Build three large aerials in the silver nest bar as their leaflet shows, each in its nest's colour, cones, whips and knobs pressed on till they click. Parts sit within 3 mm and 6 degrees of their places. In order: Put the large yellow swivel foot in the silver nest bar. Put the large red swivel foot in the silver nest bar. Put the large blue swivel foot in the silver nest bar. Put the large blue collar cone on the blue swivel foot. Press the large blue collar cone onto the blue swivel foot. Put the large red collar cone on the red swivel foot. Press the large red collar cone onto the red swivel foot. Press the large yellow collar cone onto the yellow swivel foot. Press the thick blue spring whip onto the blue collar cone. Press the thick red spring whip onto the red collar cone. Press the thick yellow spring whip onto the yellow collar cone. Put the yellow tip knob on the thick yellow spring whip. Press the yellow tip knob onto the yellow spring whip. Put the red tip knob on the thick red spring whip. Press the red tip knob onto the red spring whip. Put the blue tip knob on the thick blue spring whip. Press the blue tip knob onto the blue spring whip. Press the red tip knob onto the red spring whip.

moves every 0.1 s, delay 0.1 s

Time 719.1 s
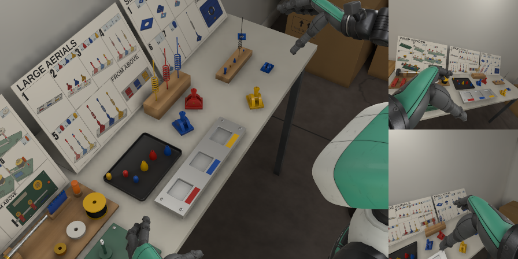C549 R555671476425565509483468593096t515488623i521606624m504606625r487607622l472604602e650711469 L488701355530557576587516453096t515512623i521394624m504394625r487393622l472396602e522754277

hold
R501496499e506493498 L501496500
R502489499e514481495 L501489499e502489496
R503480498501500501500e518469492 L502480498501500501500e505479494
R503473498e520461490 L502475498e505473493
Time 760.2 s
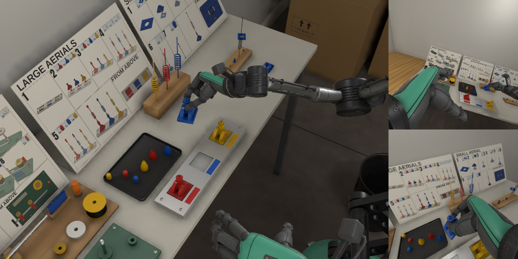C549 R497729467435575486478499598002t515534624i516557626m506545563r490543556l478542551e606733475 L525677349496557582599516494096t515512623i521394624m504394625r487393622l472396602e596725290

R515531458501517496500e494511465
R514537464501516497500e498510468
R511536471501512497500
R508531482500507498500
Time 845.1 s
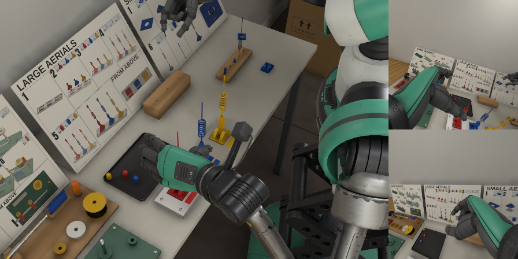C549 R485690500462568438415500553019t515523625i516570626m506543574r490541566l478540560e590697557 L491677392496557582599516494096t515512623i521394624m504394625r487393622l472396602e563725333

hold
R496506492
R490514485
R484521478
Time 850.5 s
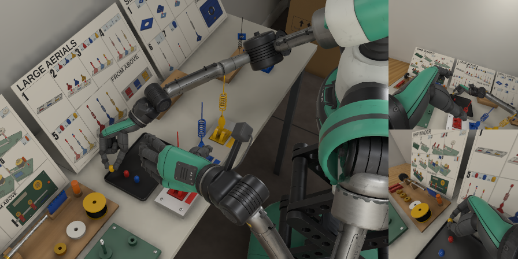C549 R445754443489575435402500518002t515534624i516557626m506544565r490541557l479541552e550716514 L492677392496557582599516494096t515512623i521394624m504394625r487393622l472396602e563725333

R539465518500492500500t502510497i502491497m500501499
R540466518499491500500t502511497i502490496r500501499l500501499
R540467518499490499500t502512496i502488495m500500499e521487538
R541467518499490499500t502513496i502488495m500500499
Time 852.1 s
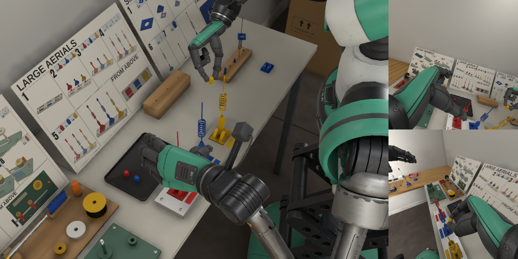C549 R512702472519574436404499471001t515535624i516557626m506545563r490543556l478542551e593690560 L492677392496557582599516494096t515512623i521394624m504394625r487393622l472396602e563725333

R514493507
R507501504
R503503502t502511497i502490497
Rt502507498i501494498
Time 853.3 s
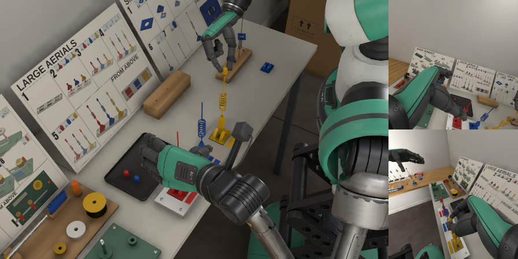C549 R518701475520574435405498468002t516534624i516557626m506544566r490543558l479541553e599686561 L492677392496557582599516494096t515512623i521394624m504394625r487393622l472396602e563725333

R500503500
R500504500
R500505500
R500506500
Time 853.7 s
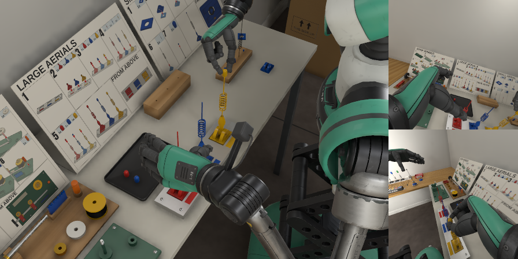C549 R518703475519573435405497468002t516534624i516557626m506544566r490543558l479541553e600686561 L492677392496557582599516494096t515512623i521394624m504394625r487393622l472396602e563725333

R501506500
hold
R500501500
hold
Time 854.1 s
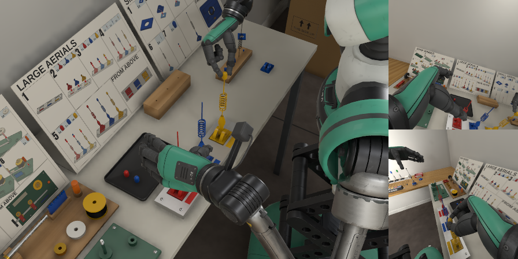C549 R518704475519573435405497468002t516534624i516557626m506544566r490543558l479541553e601686561 L492677392496557582599516494096t515512623i521394624m504394625r487393622l472396602e563725333

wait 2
Rt500503499i500497499
Rt499500500i500500501
Rt500499500i500501500
Rt500498500i500502500
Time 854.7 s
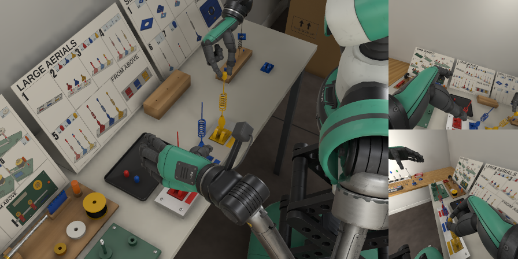C549 R518704475519573435405497468003t516533624i516559626m506544566r490543558l479541553e600686561 L492677392496557582599516494096t515512623i521394624m504394625r487393622l472396602e563725333

Rt500497500i500502499
Rt500497500i500503500
Rt500498500i499503500m500500501r500499501l500500501
Rt499500500m500501503r500500502l500499504
Rt500501500m500501504r500500502
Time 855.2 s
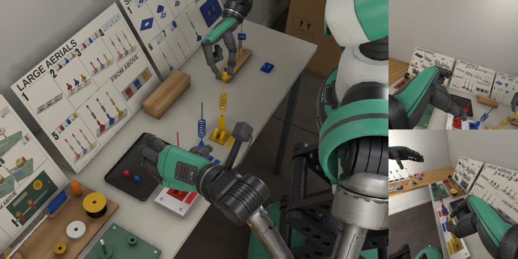C549 R518705475519573435405497468008t515530624i516562626m506544566r490542559l479541553e601686561 L492677392496557582599516494096t515512623i521394624m504394625r487393622l472396602e563725333

Rm500501504r500500502l500500503
R500497500m500500502r500500502l500500502
R501494499m500500502r500500502
R501491499m500500502r500500502l500500502
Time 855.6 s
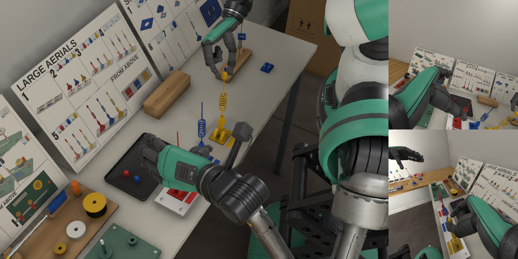C549 R518704475519573435405497468008t515531624i515562626m506545570r490542561l478540557e600686561 L492677392496557582599516494096t515512623i521394624m504394625r487393622l472396602e563725333

R501490498r500500502
R500491499m500500502
R500495499r500499501
Rm500499501r500499501l501499501
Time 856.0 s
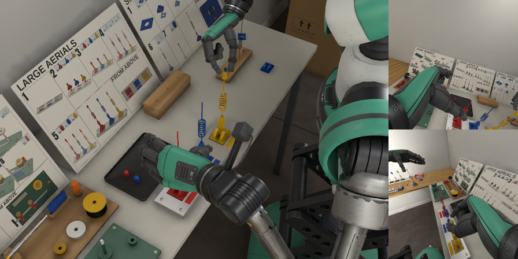C549 R518701475519573435405497468008t515531624i515562626m506545572r490542564l478540559e600686561 L492677392496557582599516494096t515512623i521394624m504394625r487393622l472396602e563725333

Rm500499501
Rt500505500i501494500r500499502
hold
Rt500505500i501493500
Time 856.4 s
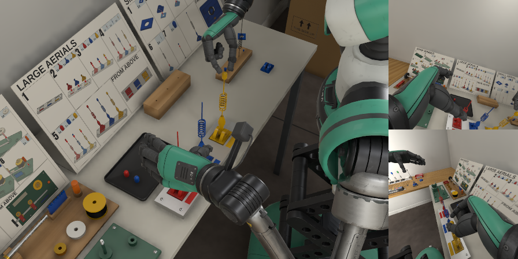C549 R518700475519573435405497468002t515534625i516558626m506544574r490540566l479539560e599686561 L492677392496557582599516494096t515512623i521394624m504394625r487393622l472396602e563725333

Rt500505500i501493500
Rt500505500i501494499
Rt499505500
R500502500t500505500
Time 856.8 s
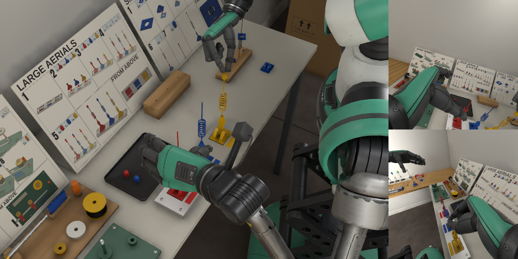C549 R518700475519573435405497468000t515539625i517552625m506544574r490540566l479539560e599686561 L492677392496557582599516494096t515512623i521394624m504394625r487393622l472396602e563725333

R500505500t500505498i500495498r500500499e502496501
R500507500m500500497r500500497l500500498
R500508500
R500510500t500506498i501492498m500500497r500500497l501500497
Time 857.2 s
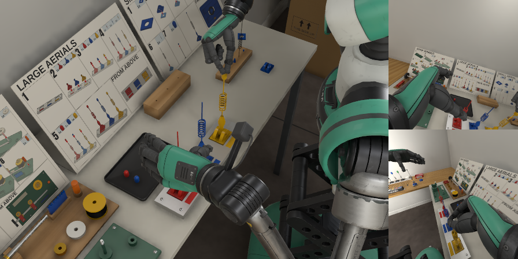C549 R518702474519573435405497468000t516540624i517552625m506544572r490540564l479539559e600685561 L492677392496557582599516494096t515512623i521394624m504394625r487393622l472396602e563725333

R500512501t499507498m500500497r500501498l501501498
R500512501r500501498
Rl500501499
R501512500i501493498
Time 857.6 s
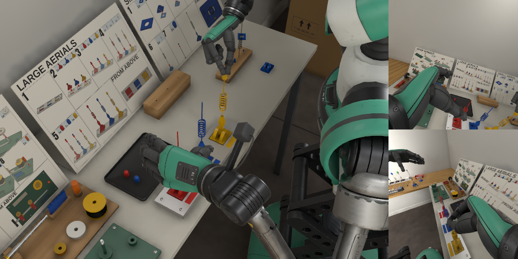C549 R518703474518573434405495469000t518539625i517550625m507544569r490541562l479540556e600685561 L492677392496557582599516494096t515512623i521394624m504394625r487393622l472396602e563725333

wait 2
R501502500
R500493500t499506498i501495498
R495485498t500502499i500498499
R490481497t501497500i500505500m500500502r500500502l500500501
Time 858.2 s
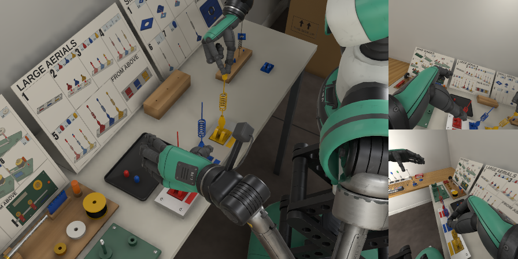C549 R518701475519573435405497468000t516539624i517550625m507544569r490541562l479540556e598686561 L492677392496557582599516494096t515512623i521394624m504394625r487393622l472396602e563725333

R480490493500501500500t500492500i499510500m500500504l500500502
R470503488t499487500i498515500m500500504
R461517485500503500500m500500503r500500502l500500502
R458526485501505500500t499494500
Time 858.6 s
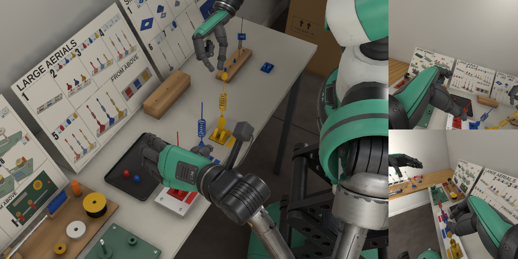C549 R508699471519573434405497469008t516530624i516562625m507544573r490541563l479540558e585694557 L492677392496557582599516494096t515512623i521394624m504394625r487393622l472396602e563725333

R459532485501506500500
R461534485501507500500r500499501l500499501
R463537486501508500500
R464539487501508500500r500499501
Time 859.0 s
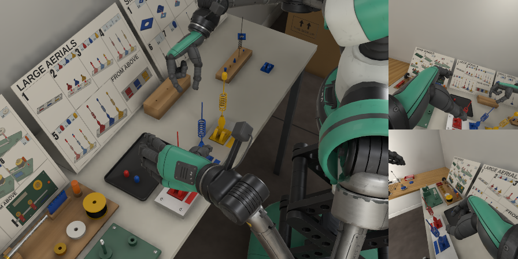C549 R490712465514574434403498477014t515526624i515566625m507544574r490541565l478540559e573703548 L492677392496557582599516494096t515512623i521394624m504394625r487393622l472396602e563725333

R464541487501508500500
R465541487501508500500
R466541487501509500500e483514478
R466541487501509501500e483513477
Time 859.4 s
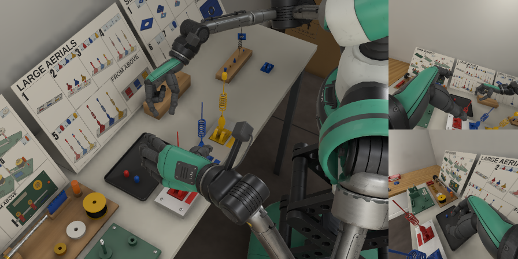C549 R475729459508574434401500488014t515526624i515566625m507544574r490540566l478539559e564710539 L492677392496557582599516494096t515512623i521394624m504394625r487393622l472396602e563725333

R466541486501508501500
R467541487501507500500
R468539487501507500500
R470535488501506500500
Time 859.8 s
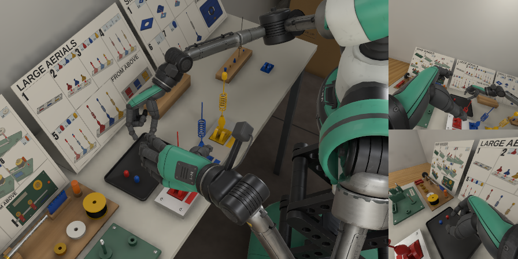C549 R461746453502575434400500498014t515526624i515566625m507544574r490540566l478539559e557715527 L492677392496557582599516494096t515512623i521394624m504394625r487393622l472396602e563725333

R477527490
R485519493500503501500
R492511497
R496505500
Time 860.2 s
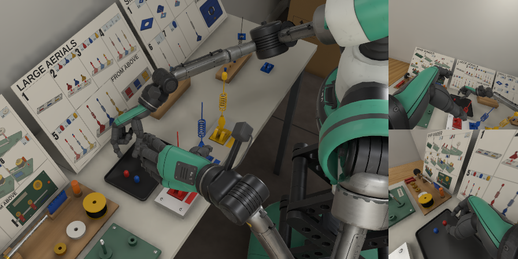C549 R452756449499575434400501502014t515526624i515566625m507544574r490540566l478539559e553716519 L491677392496557582599516494096t515512623i521394624m504394625r487393622l472396602e563725333

hold
R500500500
hold
hold
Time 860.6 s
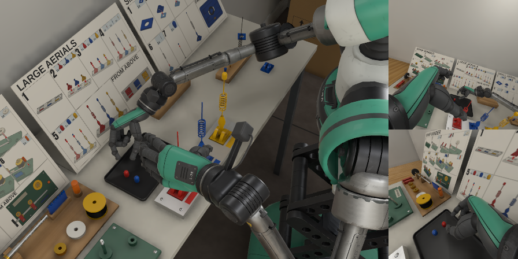C549 R451757449498575434400500503014t515526624i515566625m507544574r490540566l478539559e552716518 L492677392496557582599516494096t515512623i521394624m504394625r487393622l472396602e563725333

R500506496
R500512491
R500514488
R500513488t500503500i500498500
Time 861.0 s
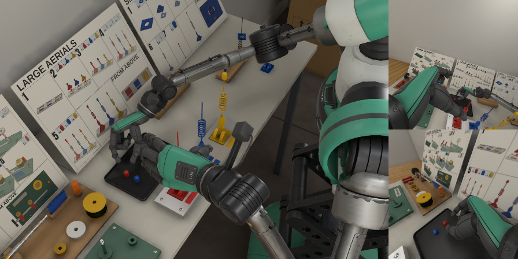C549 R451760446498575434400500503014t515526624i515566625m507544574r490540566l478539559e552718515 L492677392496557582599516494096t515512623i521394624m504394625r487393622l472396602e563725333

R500512489t500505500i501496500
R500510491t500505500
R500505495t499505500i500496500
Rt500505500i500496500
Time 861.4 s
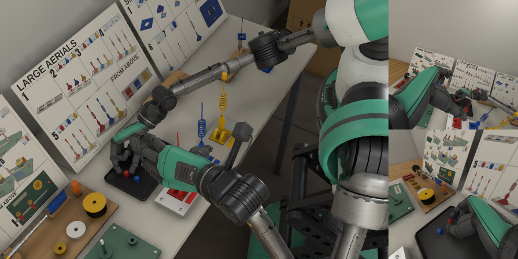C549 R451765442498575434400500503008t515531624i516563625m507544574r490540566l478539559e551719512 L492677392496557582599516494096t515512623i521394624m504394625r487393622l472396602e563725333

Rt500505500i500496500
Rt500505500i500495500
Rt500502499i500498499
Rt500506498i501494498m500500499r500501499l501500499
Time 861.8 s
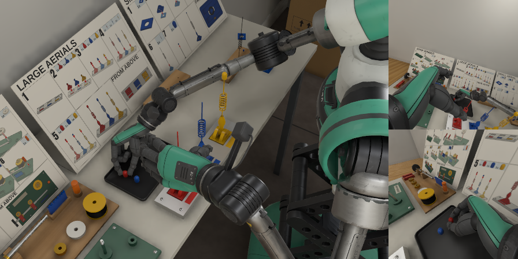C549 R451765442498575434400500503002t515535625i516560626m507544574r490540566l478539559e551719512 L492677392496557582599516494096t515512623i521394624m504394625r487393622l472396602e563725333

Rt501511496i502489496m500500497r500500497l501500497
Rt501513496i502488496
Ri502488496m500500497r500500497l501500497
Rm500500497r500500497l501500498
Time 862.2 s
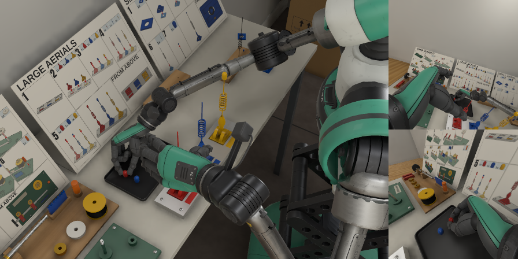C549 R451765442498575434400500503001t515536624i516558625m507544571r490540563l479539557e551719512 L492677392496557582599516494096t515512623i521394624m504394625r487393622l472396602e563725333

R500499500m500500497l500500498
R500492500t502513496m500500497r500500497l500500498
R501482500
R505472499m500500497r500500497l500501498e499492513
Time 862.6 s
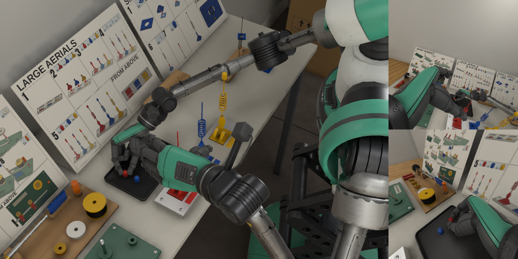C549 R451763442498575434400500503000t515536624i516558625m507544568r491540560l479539554e551718513 L492677392496557582599516494096t515512623i521394624m504394625r487393622l472396602e563725333

R510466498
R515460497
R519456497t502512496m500500497r499501499l500501499
R521454497
